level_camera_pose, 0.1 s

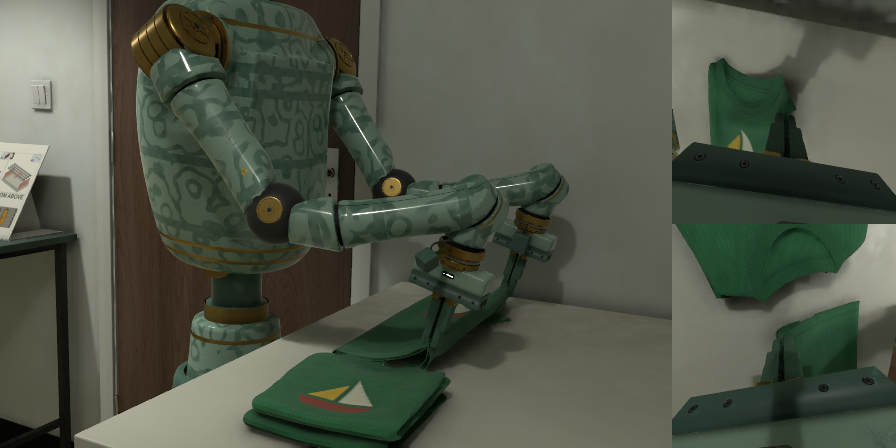R 154 327 1064, -23 97 12, -85 -26 46, 4. L 356 328 1441, -23 96 13, 85 27 -45, 4. Base. Camera 1165, 0 15 99, 100 -3 0
R539582516477597512415474546004 L589582610477596513585527455004 B500500500

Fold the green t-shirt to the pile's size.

R541584515475596514416471546005 L591584609475596514584529455000
